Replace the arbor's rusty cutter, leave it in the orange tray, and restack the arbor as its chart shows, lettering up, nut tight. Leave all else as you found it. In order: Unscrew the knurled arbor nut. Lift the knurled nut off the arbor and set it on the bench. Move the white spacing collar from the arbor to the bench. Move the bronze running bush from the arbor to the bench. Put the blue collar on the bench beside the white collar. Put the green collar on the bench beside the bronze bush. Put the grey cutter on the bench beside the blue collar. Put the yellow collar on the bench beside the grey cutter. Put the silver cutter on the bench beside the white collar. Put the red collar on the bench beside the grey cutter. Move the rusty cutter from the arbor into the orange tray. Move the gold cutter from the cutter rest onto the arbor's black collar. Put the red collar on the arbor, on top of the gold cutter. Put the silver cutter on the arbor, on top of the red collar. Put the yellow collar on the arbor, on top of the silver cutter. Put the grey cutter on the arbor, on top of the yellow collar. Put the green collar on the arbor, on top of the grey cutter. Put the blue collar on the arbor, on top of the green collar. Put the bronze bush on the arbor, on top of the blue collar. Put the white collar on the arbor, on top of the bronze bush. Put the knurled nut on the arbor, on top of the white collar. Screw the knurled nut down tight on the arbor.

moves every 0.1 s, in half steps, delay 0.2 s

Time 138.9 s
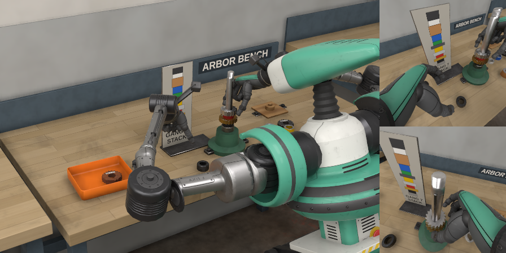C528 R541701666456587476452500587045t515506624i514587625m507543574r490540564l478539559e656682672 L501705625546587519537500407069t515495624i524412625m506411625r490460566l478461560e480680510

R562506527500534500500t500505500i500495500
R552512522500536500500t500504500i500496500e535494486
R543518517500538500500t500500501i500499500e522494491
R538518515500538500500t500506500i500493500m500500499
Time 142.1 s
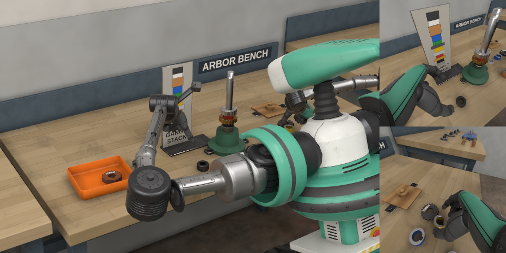C528 R591729690473587541583500555032t515514625i515579625m506543574r490540566l478539559e665678670 L501705625546587518537500407069t515495624i524412625m506411625r490460566l478461560e480680510

R502530499t500505500i500495500
R500520500t500504500i500495500
R500510500t500504500i500495500
Rt500504500i500495500
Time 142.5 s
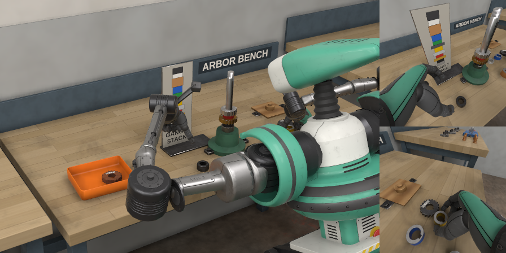C528 R591734690473587542583500555023t515520625i515573625m506543574r490540566l478539559e664679670 L501705625546587518537500407069t515495624i524412625m506411625r490460566l478461560e480680510

Rt500505500i500495500
Rt500501500i500499500
Rt500508498i501491498m501500499r500500499
Rt501517495i502483495m501500497r500500497l500500497
Rt502523493i503477493l501500497
R502492499m500500497r500500497
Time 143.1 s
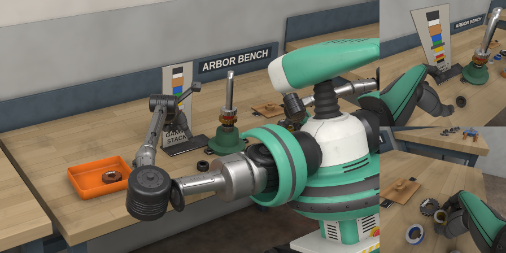C528 R591735690472587541583500555019t515523625i516570626m506543574r490540565l478539559e664679670 L501705625546587519537500407069t515495624i524412625m506411625r490460566l478461560e480680510

R502480499t502522494i503477493m500500497r500500497l501501498
R500460500t501519495i502480494m500500497l501501498
R497438499500498500500t501512498i501487497m500500497r500500497l500500498e505464496
R489420494500496500500t501511498i501489498m500500497r500501497l500500498e496440495
